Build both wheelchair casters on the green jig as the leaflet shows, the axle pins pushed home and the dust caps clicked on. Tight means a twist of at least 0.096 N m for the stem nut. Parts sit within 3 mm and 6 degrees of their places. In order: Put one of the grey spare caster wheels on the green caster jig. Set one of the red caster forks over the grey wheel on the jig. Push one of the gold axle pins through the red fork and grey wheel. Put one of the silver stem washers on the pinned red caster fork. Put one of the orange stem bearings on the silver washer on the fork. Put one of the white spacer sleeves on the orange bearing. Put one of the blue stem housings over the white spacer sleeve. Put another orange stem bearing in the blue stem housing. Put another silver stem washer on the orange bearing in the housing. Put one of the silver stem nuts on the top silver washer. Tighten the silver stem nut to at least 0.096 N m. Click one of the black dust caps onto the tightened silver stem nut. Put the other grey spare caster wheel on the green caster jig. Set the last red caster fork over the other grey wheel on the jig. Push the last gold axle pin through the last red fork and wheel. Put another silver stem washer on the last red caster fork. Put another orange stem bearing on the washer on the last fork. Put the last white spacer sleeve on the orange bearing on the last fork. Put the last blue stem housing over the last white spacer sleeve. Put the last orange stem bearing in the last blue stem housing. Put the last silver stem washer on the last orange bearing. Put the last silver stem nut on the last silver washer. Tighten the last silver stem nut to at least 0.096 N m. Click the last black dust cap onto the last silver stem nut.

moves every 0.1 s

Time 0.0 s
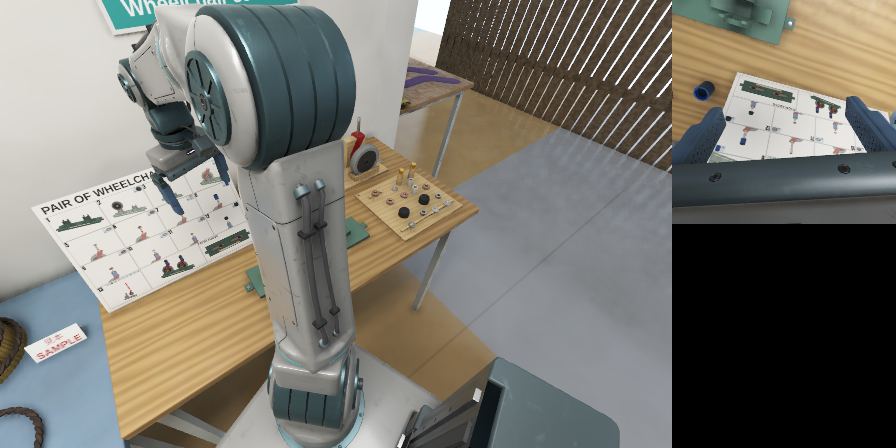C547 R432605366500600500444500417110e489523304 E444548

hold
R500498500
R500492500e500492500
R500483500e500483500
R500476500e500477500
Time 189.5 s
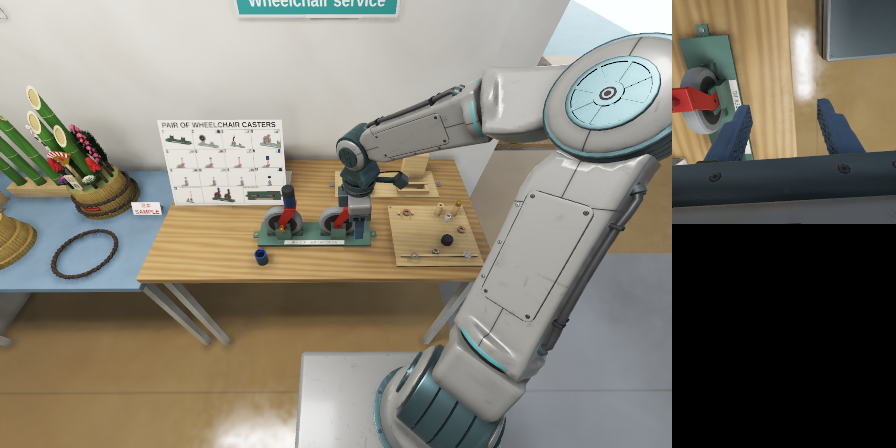C551 R517643364507600499500499400059e564536312 E500551

R553519534500500482500
R558520537500500480479e500519528
R560521538501500480500e500522530
R561521538501500480500e500524529
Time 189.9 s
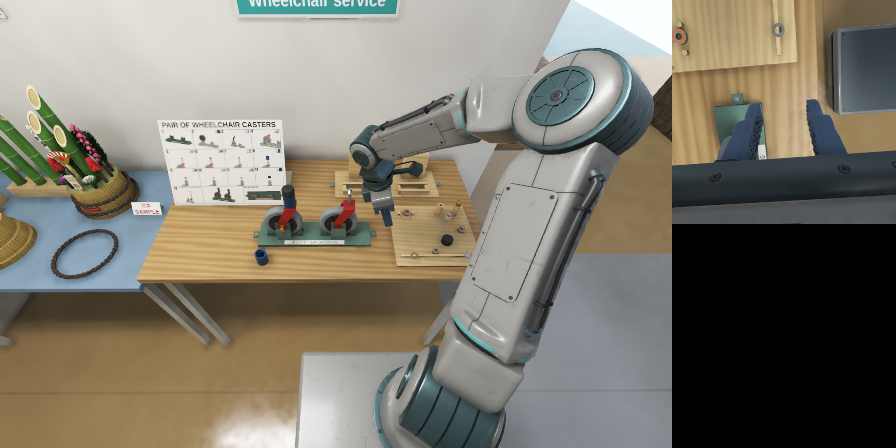C551 R540651378532595499500499400038e564543323 E500551

R562520538501500479500e498526530
R561520538500500479500e498529530
R560519539501500479500e497531530
R559519538501500479500e497535530
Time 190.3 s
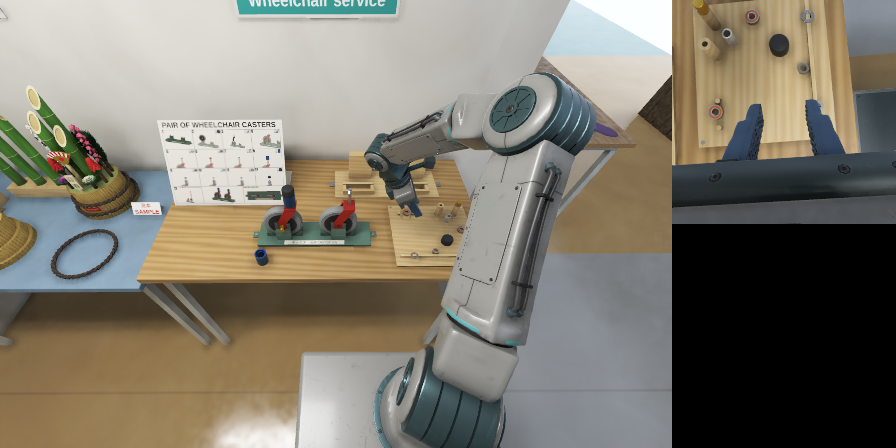C551 R564659393557582498499499400038e564554335 E500551

R559519538501499479500e497538530
R559519538500499479500e496541529
R559518539500500479500e496545528
R558518538501500480500
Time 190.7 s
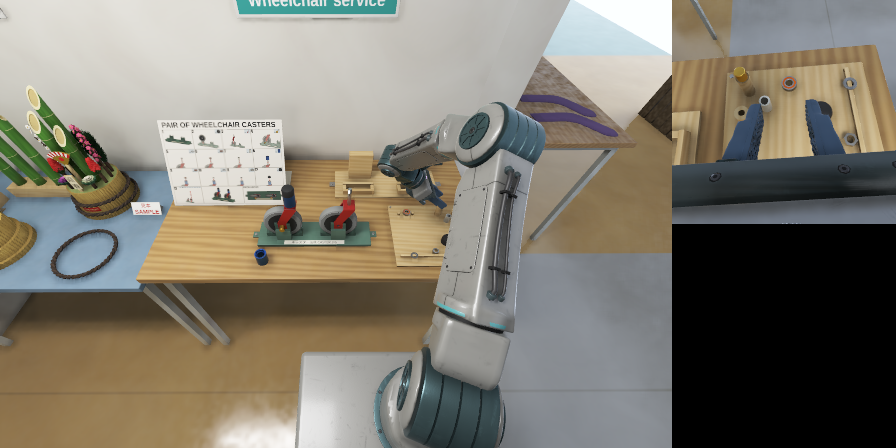C551 R588666408578563498499498400038e563571346 E500551

R555517536501499481500
R549515532501499482500
R536511524501499487500
R523507516501499491500
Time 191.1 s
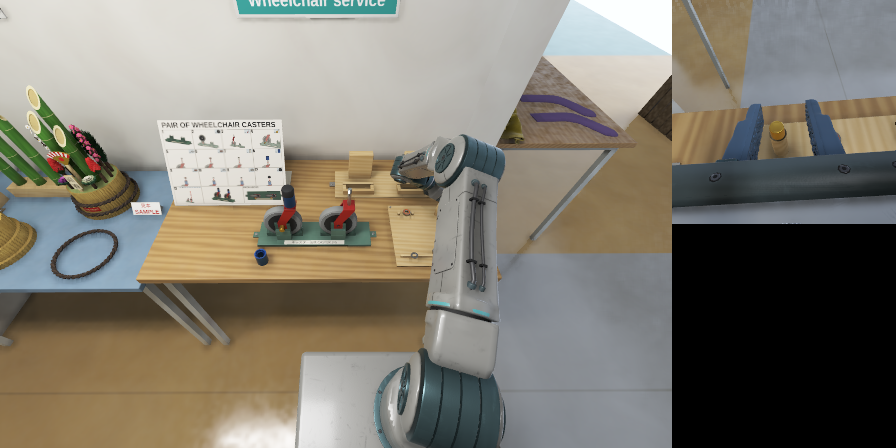C551 R607673420590543499499499400038e561589354 E500551

R511503508
hold
R500500500500500500500
hold
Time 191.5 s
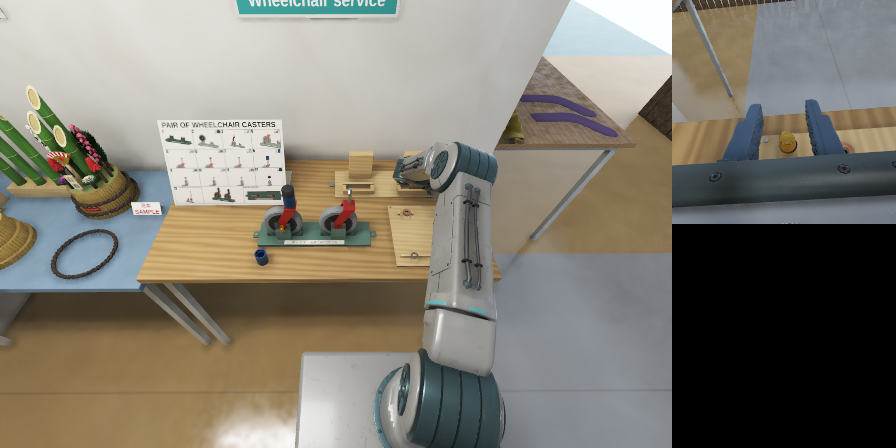C551 R610673422592540499500499400038e560593356 E500551

hold
R501507500
R502514500
R501522500e503518503
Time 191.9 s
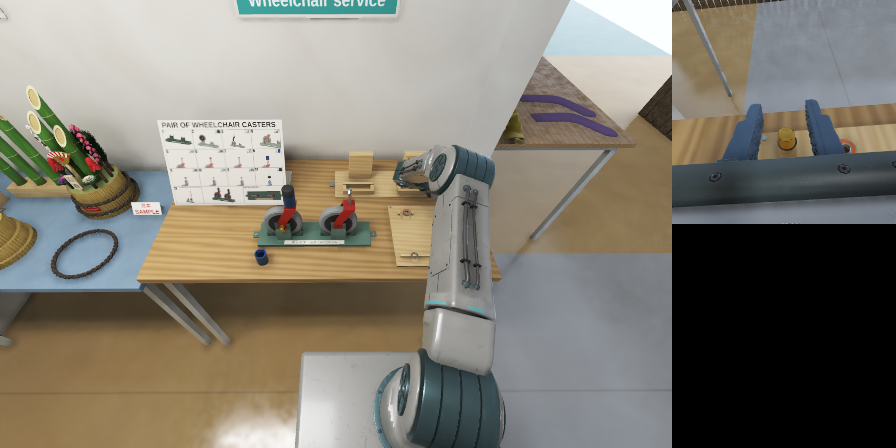C551 R611677422592540499500499400038e560595356 E500551

R500524500
R500522499
R500514500
R500506500
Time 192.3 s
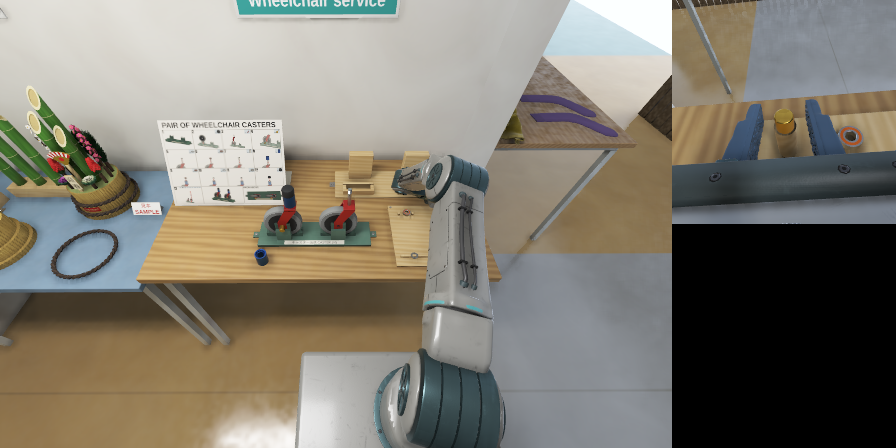C551 R610684422592540499500499400038e561602357 E500551

hold
hold
R500500500500500500462
hold
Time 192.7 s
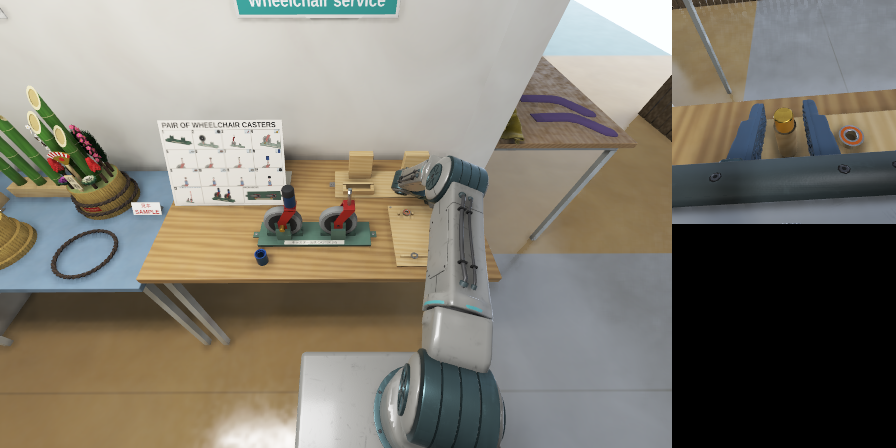C551 R610685422592540499500499400018e560602357 E500551

hold
hold
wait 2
R500492500
R500483500
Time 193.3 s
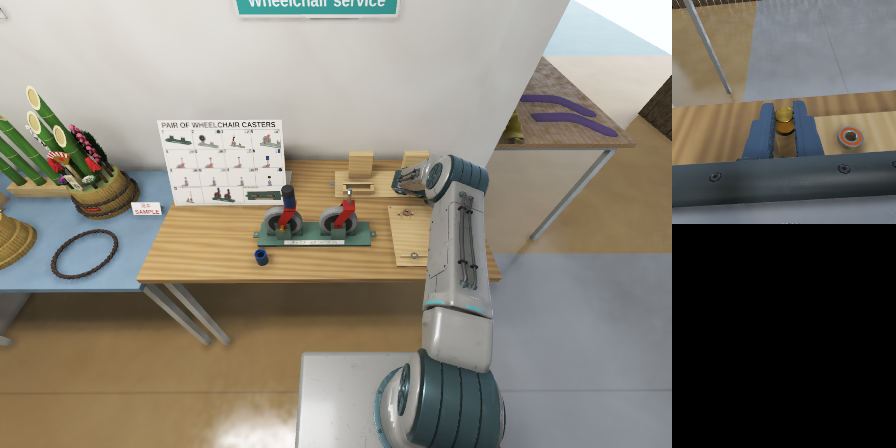C551 R610683422592540500500499400016e560601357 E500551

R500470500
R499463499
R495460496502502502500e502467492
R487463491504505505500e504466489
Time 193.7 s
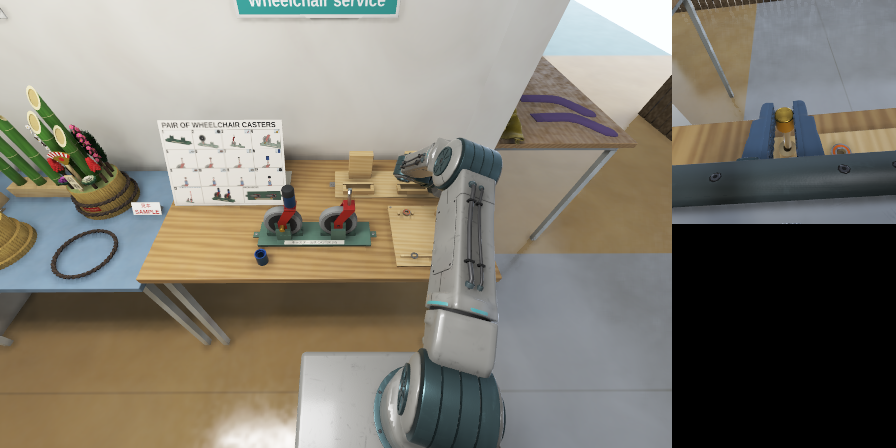C551 R609669421591542499498501400016e561590355 E500551

R469472481510511510500e502463487
R452481472516516516500e500460485
R441488466519520519500e501459482
R437490464520521521500e502460479
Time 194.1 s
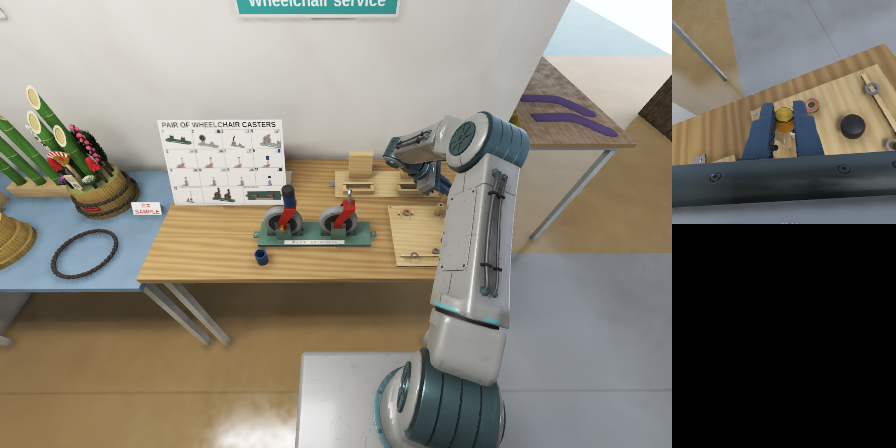C551 R590661410579561492475520405016e562574348 E500551

R435493464521522522500e502461477
R435495464521522522500e503462475
R434498465521522522500e503465475
R434501466521522523500
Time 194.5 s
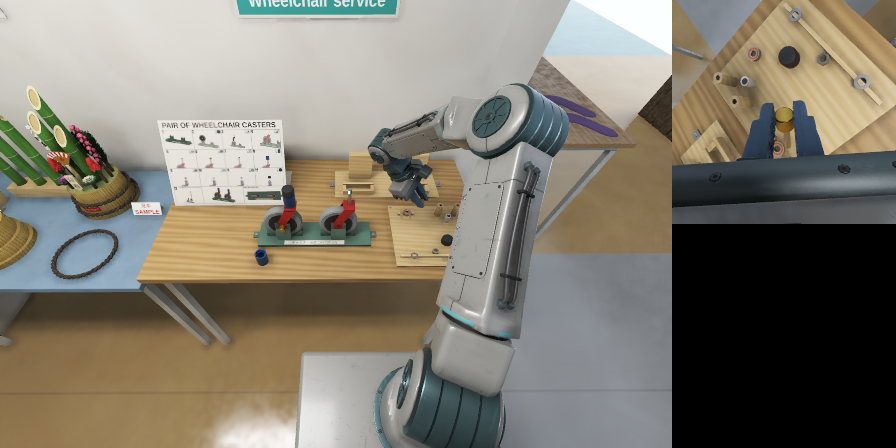C551 R564660396555583494441534426016e562559339 E500551

R433505466521522523500
R433507467521522523500
R433510468521522522500e492476478
R435513469520521522500
